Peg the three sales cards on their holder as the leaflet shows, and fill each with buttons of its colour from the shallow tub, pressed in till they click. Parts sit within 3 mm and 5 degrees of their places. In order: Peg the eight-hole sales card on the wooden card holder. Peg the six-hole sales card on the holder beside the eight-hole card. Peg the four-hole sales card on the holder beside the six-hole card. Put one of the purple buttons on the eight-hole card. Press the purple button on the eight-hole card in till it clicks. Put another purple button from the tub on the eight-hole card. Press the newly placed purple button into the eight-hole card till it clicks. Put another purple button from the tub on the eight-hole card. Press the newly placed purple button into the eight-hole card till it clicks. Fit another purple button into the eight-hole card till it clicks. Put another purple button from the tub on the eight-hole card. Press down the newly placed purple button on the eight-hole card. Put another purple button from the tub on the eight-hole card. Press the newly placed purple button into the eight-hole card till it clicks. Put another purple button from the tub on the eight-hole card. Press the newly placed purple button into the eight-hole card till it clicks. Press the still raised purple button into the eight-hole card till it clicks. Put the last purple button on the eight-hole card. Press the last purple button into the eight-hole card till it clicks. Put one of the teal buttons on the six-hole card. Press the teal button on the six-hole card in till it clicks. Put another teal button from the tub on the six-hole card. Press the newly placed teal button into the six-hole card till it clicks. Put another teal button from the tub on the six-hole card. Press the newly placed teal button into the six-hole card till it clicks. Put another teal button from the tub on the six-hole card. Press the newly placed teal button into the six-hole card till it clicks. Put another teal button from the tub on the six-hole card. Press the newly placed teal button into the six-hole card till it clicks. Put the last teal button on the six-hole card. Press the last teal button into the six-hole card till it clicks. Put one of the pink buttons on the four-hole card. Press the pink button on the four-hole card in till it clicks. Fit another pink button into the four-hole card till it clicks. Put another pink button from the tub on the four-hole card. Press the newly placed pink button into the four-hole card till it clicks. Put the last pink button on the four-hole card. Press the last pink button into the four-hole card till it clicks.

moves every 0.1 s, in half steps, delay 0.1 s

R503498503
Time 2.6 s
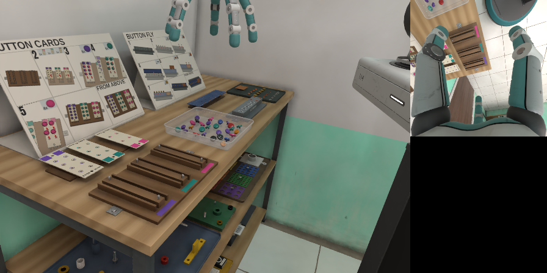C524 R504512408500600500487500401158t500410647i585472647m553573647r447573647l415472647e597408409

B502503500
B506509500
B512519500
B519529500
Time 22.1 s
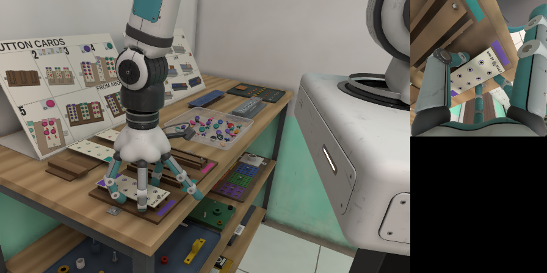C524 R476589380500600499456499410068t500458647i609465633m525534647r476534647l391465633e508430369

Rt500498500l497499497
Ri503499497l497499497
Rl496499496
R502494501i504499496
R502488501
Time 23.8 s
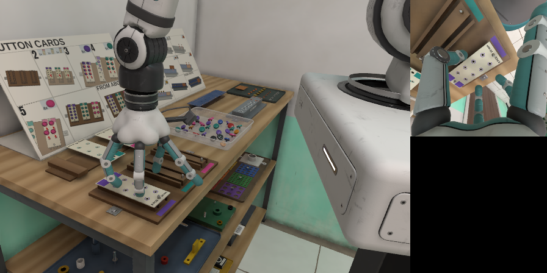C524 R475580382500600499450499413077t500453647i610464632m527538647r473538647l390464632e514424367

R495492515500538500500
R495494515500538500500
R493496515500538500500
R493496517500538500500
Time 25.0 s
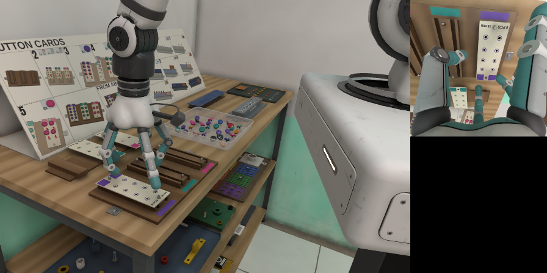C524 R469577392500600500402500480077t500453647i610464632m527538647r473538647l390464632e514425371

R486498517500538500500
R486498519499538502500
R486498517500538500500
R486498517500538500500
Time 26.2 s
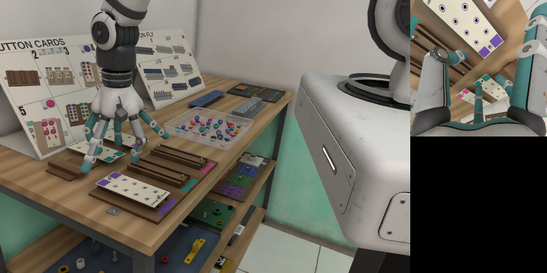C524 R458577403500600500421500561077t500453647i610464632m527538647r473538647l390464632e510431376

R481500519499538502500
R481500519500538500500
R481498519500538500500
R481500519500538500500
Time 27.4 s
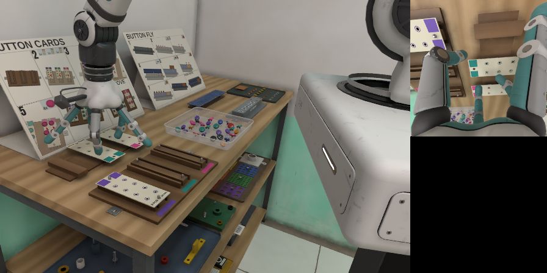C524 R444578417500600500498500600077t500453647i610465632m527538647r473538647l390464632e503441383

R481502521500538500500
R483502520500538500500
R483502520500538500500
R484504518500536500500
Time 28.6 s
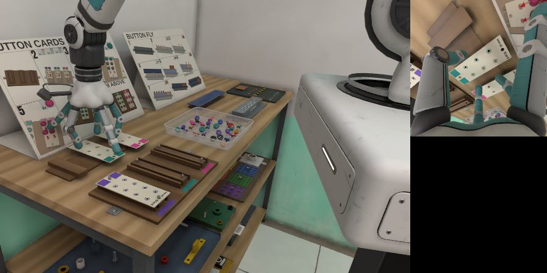C524 R436582426500600500546500589077t500453647i611464631m527538647r473538647l390464632e500449387

R506506502500498500500i503499497
R510516503500496500500
R508526502i503499497
R502530501i503499496
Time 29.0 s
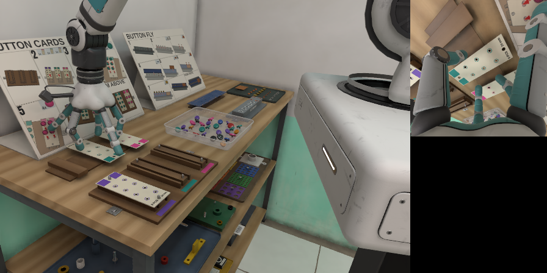C524 R437583426500600500545500589077t500453647i611464631m527538647r473538647l390464632e500450387

R502528501i504499496
R502520501i504499496
R502510501i505499494
Rt500503500i502500498m499498500r501498500l497499497
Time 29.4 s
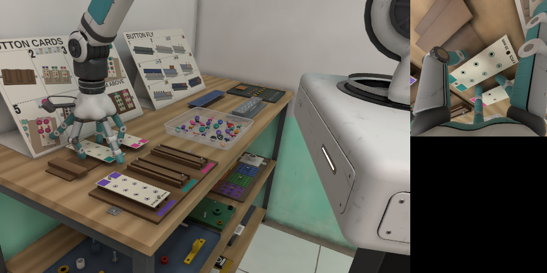C524 R437589426499600500544500590077t500453647i613463629m527538647r473538647l390464632e498454389

Rt500506500i500501500m497495500r503495500
hold
Rt500506500m497495500r503495500
Rt500506500m496495500r504495500
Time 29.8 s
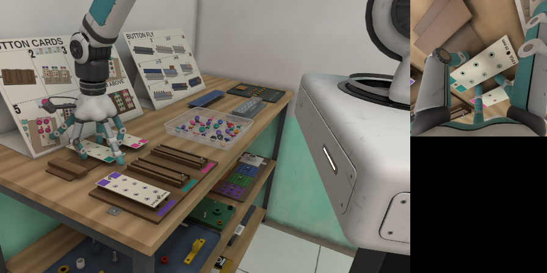C524 R437590426498600501544500590069t500458647i612463630m525534647r475534647l390464632e498453389

Rt500506500
R503500499t500502499m499499499r501499499
R503494499t500503499i501500500m499498499r501498499l499500499
R503484499i500501500l500499500
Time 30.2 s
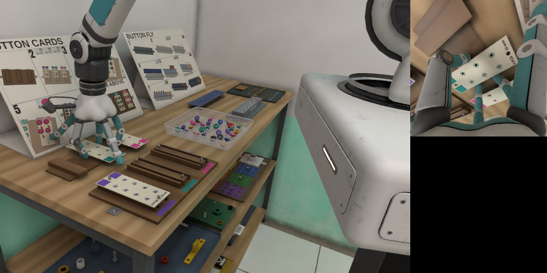C524 R437589426499600501544500590063t500461647i611464631m523532647r477532647l390464632e498453389

R502468501i499500501l501500500
R502458501t500503499i498501502
R503468499i496501503l500501500
Ri499501501m499497499l503501502
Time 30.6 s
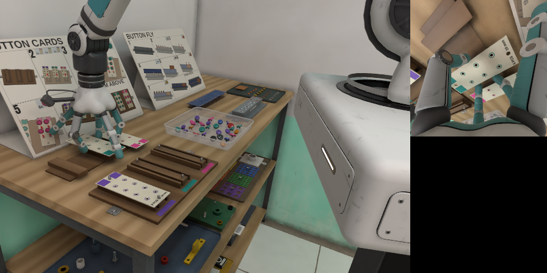C524 R437584427500600500544500590063t500461647i610464632m523532647r477532647l392464633e499450388

hold
Ri498501501r500497499l503501503
Ri498500501
R508492496500494500500
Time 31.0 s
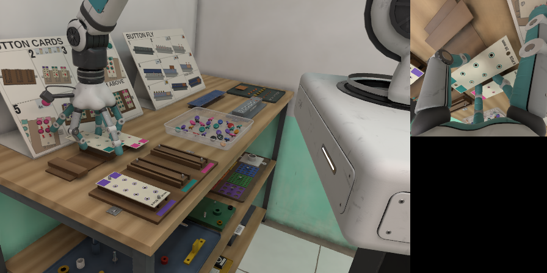C524 R437583426500600500545500590063t500461647i608465633m523532647r477532647l394465634e500449387

R513488492500486500500i499500501m500498500
R518488489500474500500r501498500l499500499
R521492486500466500500
R521492488500462500500
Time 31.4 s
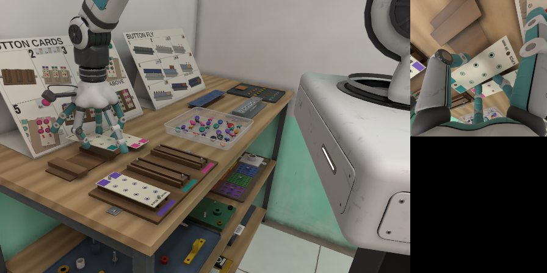C524 R439581425500600500535500594063t500461647i606465635m523532647r476532646l394466635e501447387

R521494488500462500500l501500500
R523494488500462500500
R523494486498464499500
R523496486498464499500
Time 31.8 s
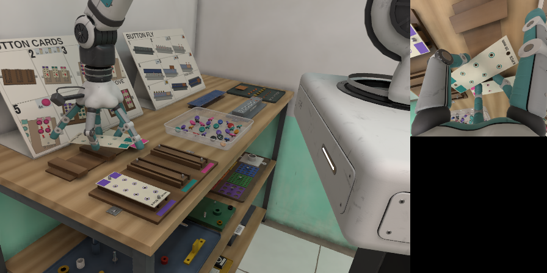C524 R444580422500600500504500600063t500461647i605466636m524532647r477532647l395466635e504443385

R523496488500462500500
R524496489500462500500
R524496489500462500500
R524496489500462500500
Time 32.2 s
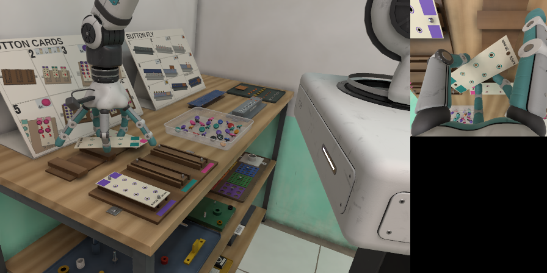C524 R448580420500600500480500598063t500461647i605466636m524532647r477532647l395466635e505440384

R524496489500464500500
R524498489498464499500
R524496489498462499500
R524496489500462500500
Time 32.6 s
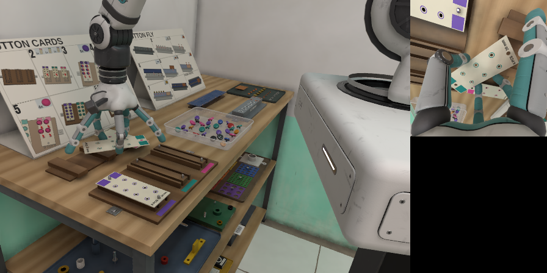C524 R453579417500600500454501589063t500461647i605466636m524532647r477532647l395466635e507437383

R524498489500462500500
R524498491500462500500
R524498491500464500500
R524498491500464500500
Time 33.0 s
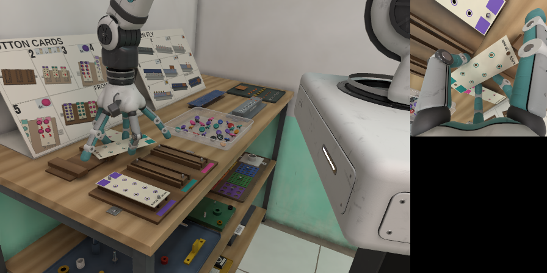C524 R458579415500600499430501572063t500461647i605466636m524532647r477532647l395466635e509435383

R523498493500462500500
R523498493500462500500
R521498492500462500500
R521498492498462499500
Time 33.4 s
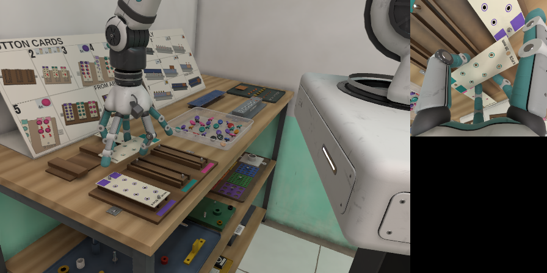C524 R463579414500600500413501550063t500461647i605466636m523532647r477532647l395466635e511433382

R521498492500464500500
R521498492500464500500
R519498491500462500500
R519500493500462500500
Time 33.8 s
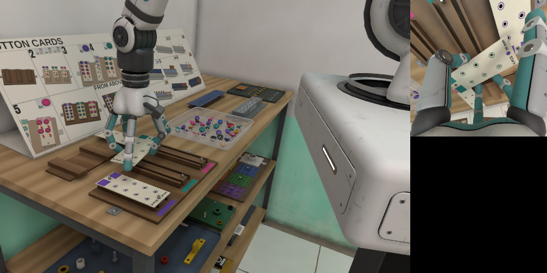C524 R467579412501600499403501524063t500461647i605466636m523532647r477532647l395466635e513431381

R519500493500462500500
R519498493500462500500
R519498493499464497500
R517500493498464499500
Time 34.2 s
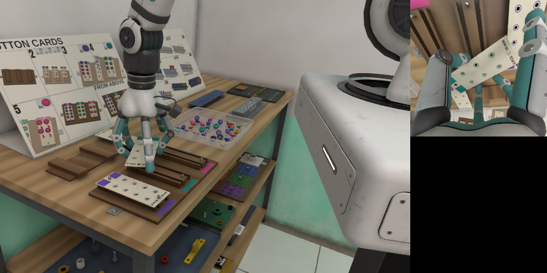C524 R470579411501600500400501495063t500461647i605466636m523532647r477532647l395466635e514430381

R517500493500462500500
R517500493500462500500
R514500494500462500500
R514502494500464500500
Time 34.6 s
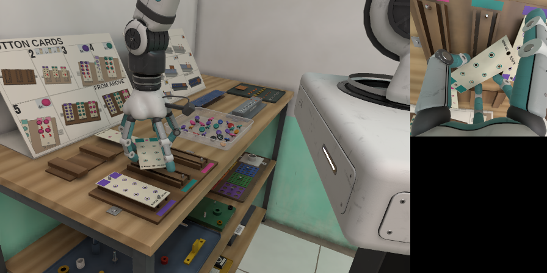C524 R474579409502600499405501468063t500461647i605466636m523532647r477532647l395466635e515429381

R515502492500464500500
R513500493500462500500
R511500493500462500500
R511502493500462500500
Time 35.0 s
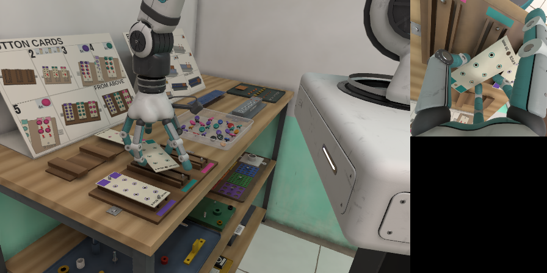C524 R476580408502600500418501443063t500461647i605466636m523532647r477532647l395466635e516428380

R511502493500462500500
R510502495498462499500
R508502494498464499500
R508504496500468500500
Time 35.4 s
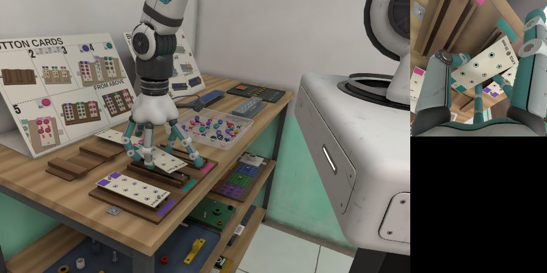C524 R478581406502600500437501422063t500461647i605466636m523532647r477532647l395466635e516428380

R506504495500472500500
R506506494499482502500
R508508494499490502500
R508504496
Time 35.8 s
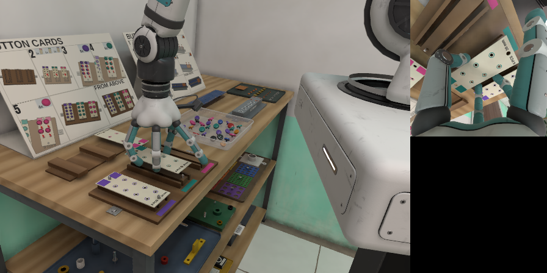C524 R479582405502600500454501411063t500461647i605466636m523532647r477532647l395466635e516428380

hold
hold
hold
R500508500
R500516500
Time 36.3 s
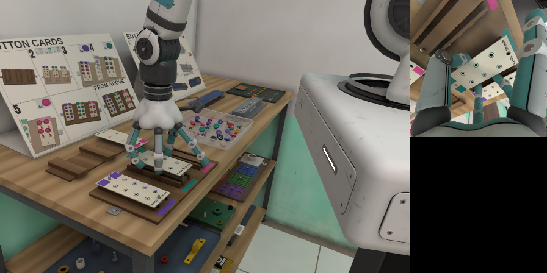C524 R480583405502600500456500410063t500461647i605466636m523532647r477532647l395466635e515428380

R503516499
R503510499
R504504501
R504502501
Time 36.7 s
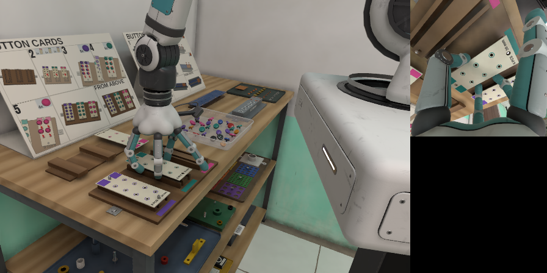C524 R480586405502600500456500410063t500461647i605466636m523532647r477532647l395466635e514430381

R503502499
R501502496
R501504498
R502506501
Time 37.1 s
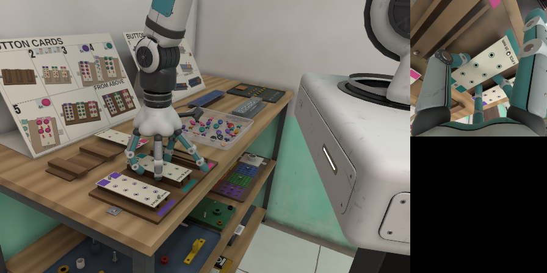C524 R480587405502600500456500410063t500461647i605466636m523532647r477532647l395466635e513431382

R502506501
R502506501
hold
hold
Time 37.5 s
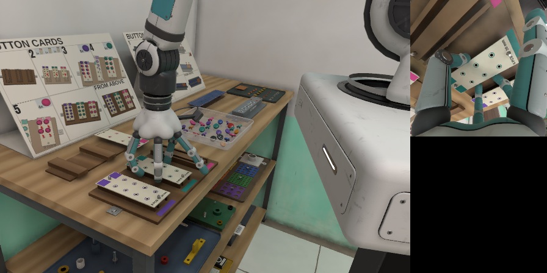C524 R480588405502600500456500410063t500461647i605466636m523532647r477532647l395466635e512432382

hold
Rt500502500m500499500r500499500
Rt500501500m500499500r500499500
Rt500499500m500501500r500501500
Rm501501500r499501500
Rt500498500m501501500r499501500
Rm501501500r499501500
Rt500495500m503504500r497504500
Rt500494500i504499497m503505500r497505500l496499497
Ri506498495l495498496
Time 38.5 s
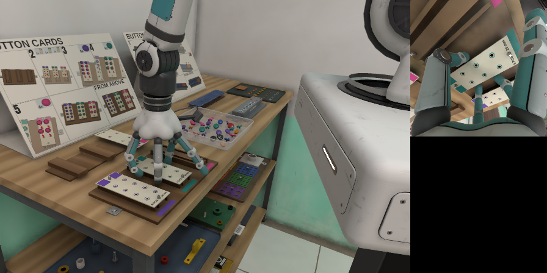C524 R480588405502600500456500410070t500457647i605466636m525535647r475535647l395466635e512432382

Ri506498495l495498496
Rt500500499i504499496l496499497
Rm500500499l497499498
R502494501i501500499
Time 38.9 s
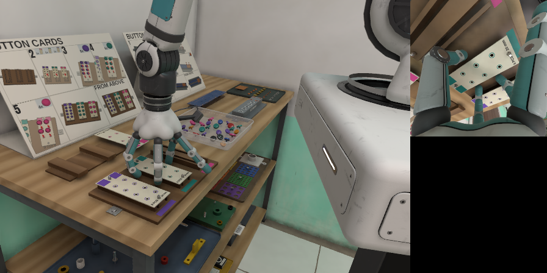C524 R480588405502600500456500410078t500453647i611464631m527538647r473538647l389464630e512432382

R502488501l499500499
R502476501i502499498r500500499
R503462499i504499496
R503464499l498499498
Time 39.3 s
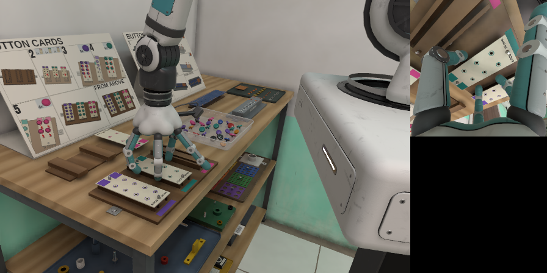C524 R480585405502600500456500410077t500454646i610464632m527538646r473538647l389464631e514430382

Rl497499497
hold
Ri502499497
hold
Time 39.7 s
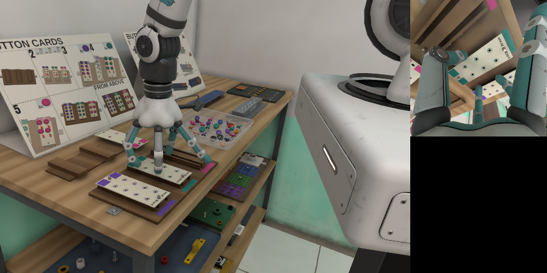C524 R480582405502600500456500410077t500454646i610465632m527538646r473538646l388464630e516428380

R501494503500502500500
R500486508500508500500i502499498
R498484514500518500500i502499498
R498488514500530500500
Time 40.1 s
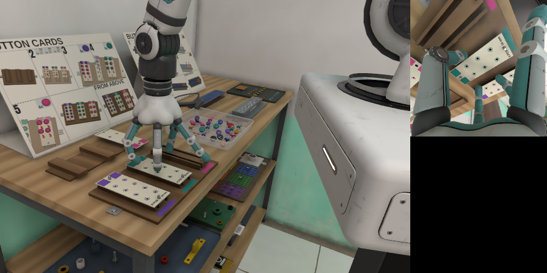C524 R479580406502600500452500412077t500454646i608465633m527538646r473538646l389464631e517427380

R498492512500536500500
R498494512500538500500i504499496
R498494512500538500500
R498494514500538500500i503499498
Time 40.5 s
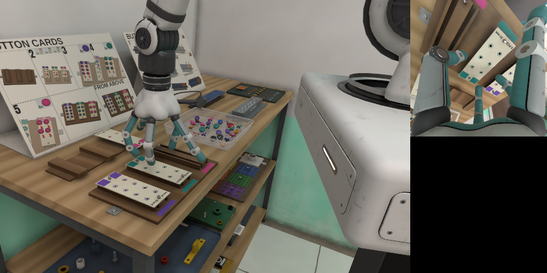C524 R479579409502600499431501428077t500454646i608465633m527538646r473538646l389464631e518427380

R498494514500538500500
R498496514501538498500i504499496
R496496513503538499500
R493496515502536501500
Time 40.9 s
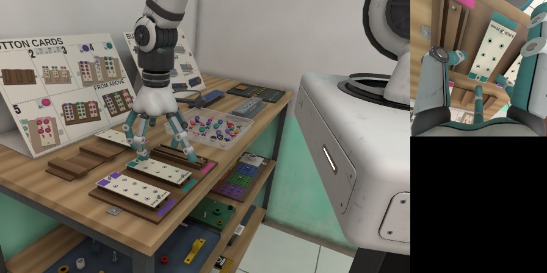C524 R478578412502600499413501451077t500454646i611464631m527538646r473538646l389464631e518427382

R495496515500536500500
R495496515500538500500
R493496515502538501500
R491496514502538501500
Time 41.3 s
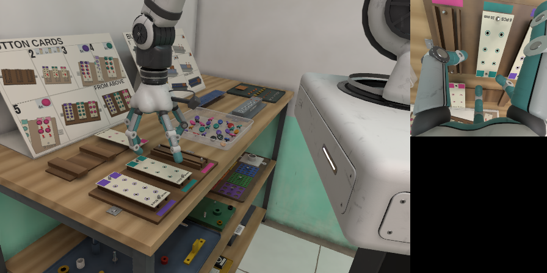C524 R476577415502600499402502480077t500454646i612464629m527538646r473538646l389464631e518428383

R491496514500538500500
R491498516499538502500
R491498516500536500500
R491498514500536500500
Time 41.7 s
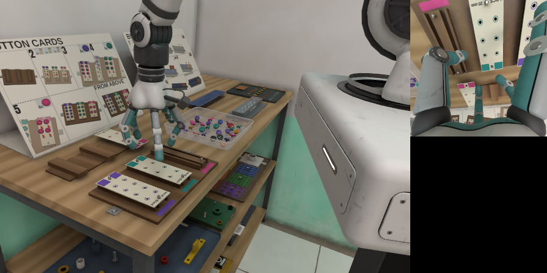C524 R474577418501600499400501505077t500454646i612464629m527538646r473538646l389464631e517429384

R489498515502538501500
R489498515502538501500
R489498515500538500500
R489498515500538500500
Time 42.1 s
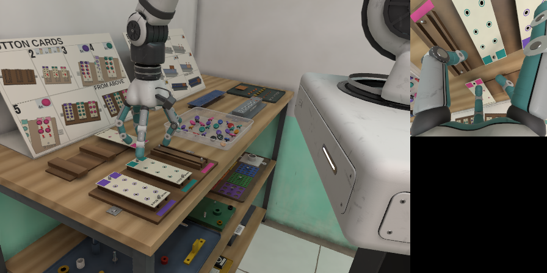C524 R471577422501600499405501532077t500454646i612464629m527538646r473538646l389464631e516431385

R489498515500538500500
R486498517502536501500
R486498517502536501500
R486498517499538502500
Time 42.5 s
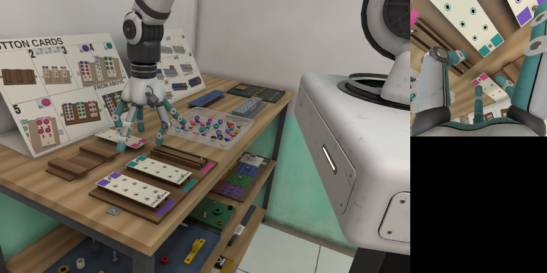C524 R468577425501600499418501557077t500454646i612464629m527538646r473538646l389464631e515432387

R486500517499538502500
R486500519502538501500
R486500519502536501500
R485500516500536500500
